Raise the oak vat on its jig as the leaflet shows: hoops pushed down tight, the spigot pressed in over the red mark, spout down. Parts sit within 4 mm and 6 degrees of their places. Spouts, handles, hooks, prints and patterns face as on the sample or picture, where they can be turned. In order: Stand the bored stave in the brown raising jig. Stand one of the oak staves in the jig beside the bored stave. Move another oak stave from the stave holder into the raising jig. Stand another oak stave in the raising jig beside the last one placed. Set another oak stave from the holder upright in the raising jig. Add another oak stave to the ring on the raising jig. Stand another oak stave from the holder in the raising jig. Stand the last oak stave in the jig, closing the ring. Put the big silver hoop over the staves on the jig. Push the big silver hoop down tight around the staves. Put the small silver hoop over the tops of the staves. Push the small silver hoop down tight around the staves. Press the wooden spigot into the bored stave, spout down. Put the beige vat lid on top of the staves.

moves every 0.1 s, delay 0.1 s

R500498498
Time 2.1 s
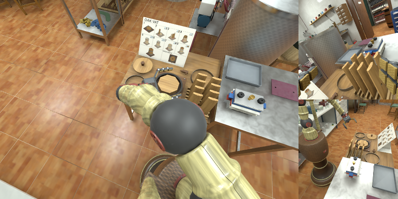C564 R534655349593516533525538411132e513569266

R500495498
R500489498e498493503
R501482499e498485503
R501478499e497482504
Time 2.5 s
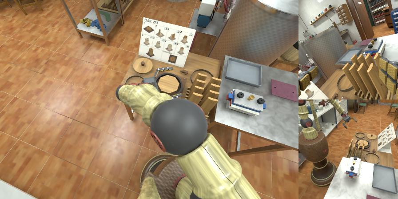C564 R534654349593516533525538411132e514568266

R501484498e497487504
R500491498
hold
hold
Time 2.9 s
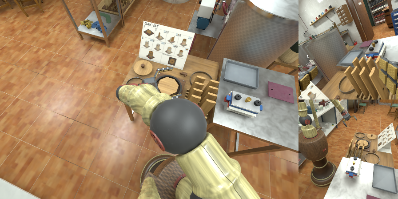C564 R534655349593516533525538411132e513569266

hold
hold
hold
R503498498500501500500
R510497497498502501500
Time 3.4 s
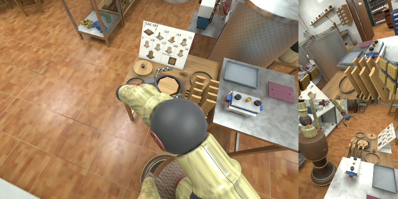C564 R535654349593516533525538411132e514569266

R519497496496504503500
R529496493494507504500
R537495490492509505500
R544494487490511507500
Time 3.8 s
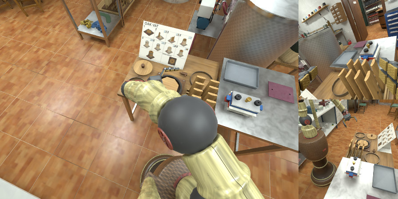C564 R545654347595523523515531406132e519565266

R548494483489512509500
R551493478489513510500
R552494474489513512500
R551494470489513513500
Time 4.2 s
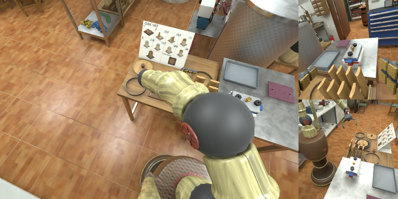C564 R566652339592539501494516401132e531557262

R549494468490512514500
R545494466492512515500
R540493466494511515500
R534494467495509514500
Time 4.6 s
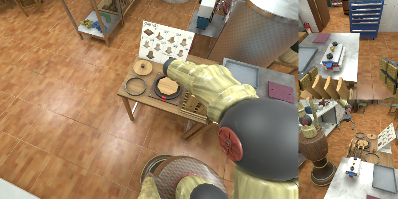C564 R584650326580556481476501403132e541549254

R529495469496508513500
R524495472497507511500
R518495476499506510500
R513496481500504508500
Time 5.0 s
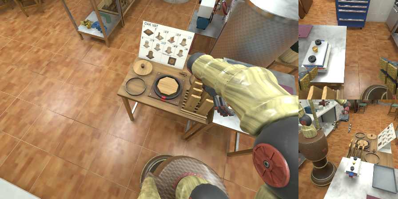C564 R595649315567568471468492406132e547545246

R509496486500503505500
R506497491500502503500
hold
Re501494509
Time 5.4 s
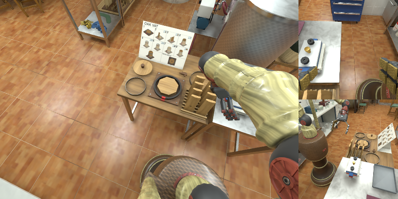C564 R597648311562572470465490407132e548544243

Re500495508
hold
hold
B503507500
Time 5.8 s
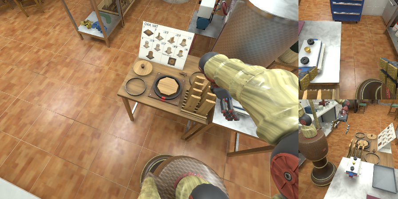C564 R597649311563572469465490407132e548543244

R500498498500500500500 B508519501
B513534501
B517546501
B520553501
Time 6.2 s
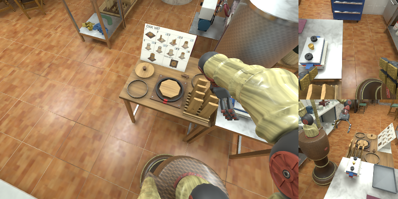C564 R596649313562572469466490407132e546543247

B522555502
B521553502
B517545501
B513534501
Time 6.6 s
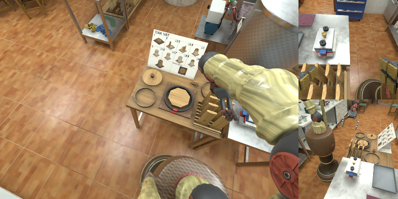C564 R598649311563571469465490407132e549542242

B507519500
hold
hold
hold
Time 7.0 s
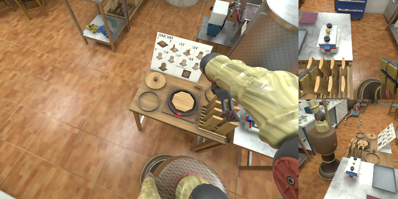C564 R598649310563572469465490407132e549542242

hold
hold
hold
hold
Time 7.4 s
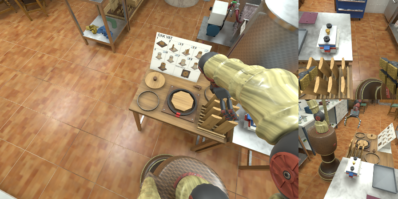C564 R597649311563572469465490407132e548543244

hold
R501510498500500500460
R501522499500500500460
R501531500500500500460
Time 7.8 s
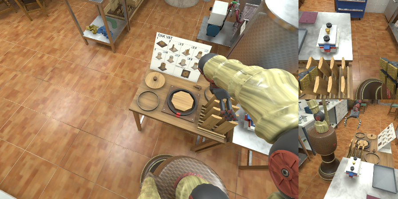C564 R597654312563572469465490407132e548544247

R501532501
R501531499
R501528498501500500460
R501523498501500500460
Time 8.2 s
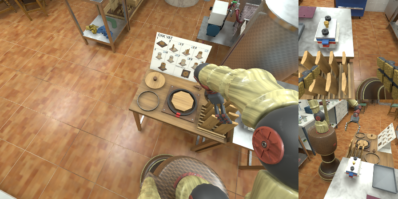C564 R598667312563571469465490407117e549548254

R501519499500499501460
R501516500501499501460
R501516499501500500460
R501516498500500500460
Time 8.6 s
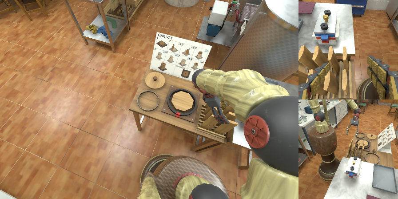C564 R598675312563572469465490407080e549552259

R501514499500500500460
R501508499500500500460
R500502498500500500465
hold
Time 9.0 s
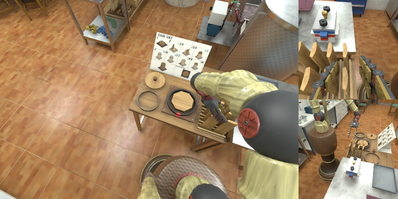C564 R598680312563571469465490407044e550554261

R500498498
hold
hold
R501498498
R501497498
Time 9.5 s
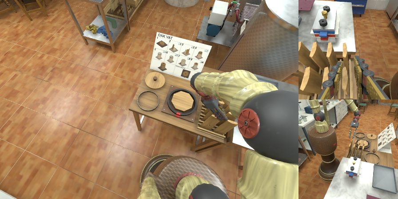C564 R598680312563571469465490407027e550554261

hold
hold
hold
R501504501501500500504
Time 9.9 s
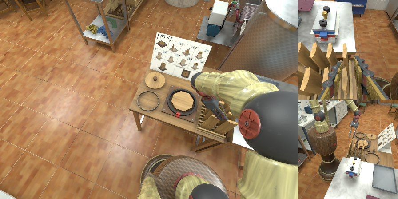C564 R598679312563571469465490407027e550553261

R501509503
R502512504
R501510504
R501507501500500501500
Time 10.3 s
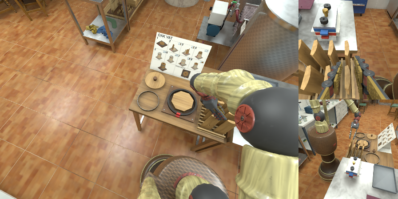C564 R599684314563571469465491407031e550556265

R500506498
R500510497
R500516497
R500521497
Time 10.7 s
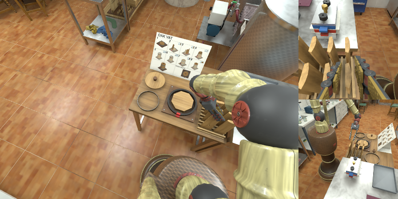C564 R599689314562572469465490407031e550558268

R499522497
R499519497
R499514497
R500507497
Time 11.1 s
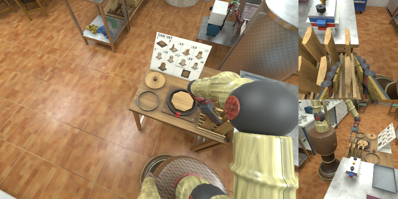C564 R598697313562572469465490407031e551563272

hold
hold
R500498498500500500469
hold
hold
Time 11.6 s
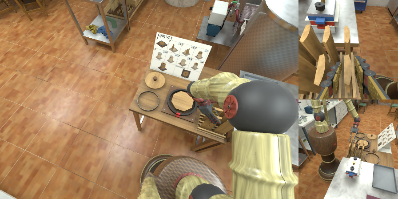C564 R598698313562572469465490407031e551563272

hold
hold
hold
hold
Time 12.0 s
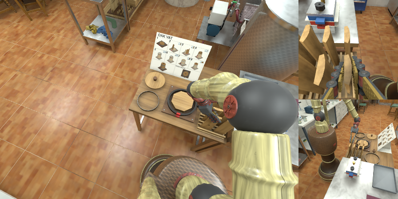C564 R598698313562572469465490407015e551563272

hold
hold
hold
hold
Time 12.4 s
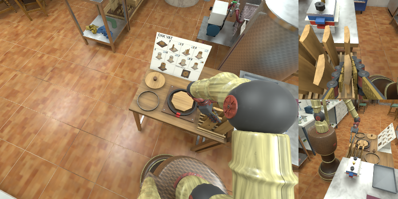C564 R598698313562572469465490407014e551563272

hold
R501488499
R500476500
R495465502e497485484
